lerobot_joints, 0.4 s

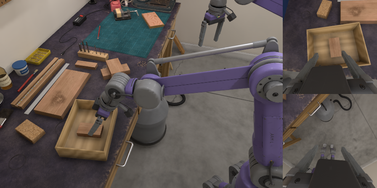R joints -20 19 72 -3 82 20, 485 1 237, 0 0 -100, 0 -100 0, 80. L joints 45 14 106 1 57 10, 382 610 111, 27 38 -89, 81 -59 -1, 80. Torso joints 271. Camera -150 689 803, 61 -32 -72, -47 -88 0
{"right_j1.pos": -20.1, "right_j2.pos": 19.5, "right_j3.pos": 72.3, "right_j4.pos": -3.0, "right_j5.pos": 81.9, "right_j6.pos": 20.3, "right_grip.pos": 100, "left_j1.pos": 45.0, "left_j2.pos": 13.9, "left_j3.pos": 106.5, "left_j4.pos": 1.0, "left_j5.pos": 56.8, "left_j6.pos": 10.0, "left_grip.pos": 100, "t1.pos": 271.0}

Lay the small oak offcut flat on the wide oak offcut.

{"right_j1.pos": -20.1, "right_j2.pos": 19.4, "right_j3.pos": 72.4, "right_j4.pos": -3.0, "right_j5.pos": 81.9, "right_j6.pos": 20.3, "right_grip.pos": 100, "left_j1.pos": 42.2, "left_j2.pos": 22.1, "left_j3.pos": 110.6, "left_j4.pos": -1.9, "left_j5.pos": 55.9, "left_j6.pos": 16.0, "left_grip.pos": 100, "t1.pos": 271.0}
